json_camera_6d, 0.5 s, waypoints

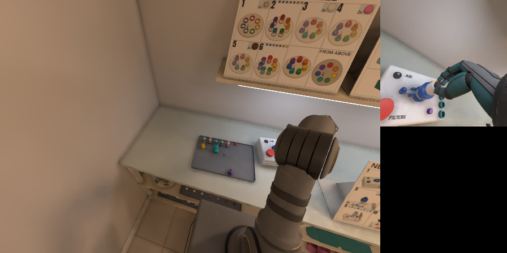R 513 52 686, 0 65 76, 61 -60 52, 15, tips 13 26 105, 20 54 106, 6 53 106. Base. Head 17 49. Camera 733, 0 -66 -75
{"arm": {"position": [0.513, 0.052, 0.686], "rotation": [-0.795, -0.457, 0.399, 0.606, -0.603, 0.519], "gripper": 0.015, "thumb": [0.013, 0.026, 0.105], "index": [0.020, 0.054, 0.106], "middle": [0.006, 0.053, 0.106]}, "base": [0.000, 0.000, 0.000], "head": [0.299, 0.849]}

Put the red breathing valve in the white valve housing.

{"arm": {"position": [0.512, 0.045, 0.677], "rotation": [-0.796, -0.454, 0.400, 0.605, -0.598, 0.525], "gripper": 0.014, "thumb": [0.012, 0.026, 0.105], "index": [0.020, 0.052, 0.106], "middle": [0.005, 0.052, 0.105]}, "base": [0.000, 0.000, 0.000], "head": [0.299, 0.849]}
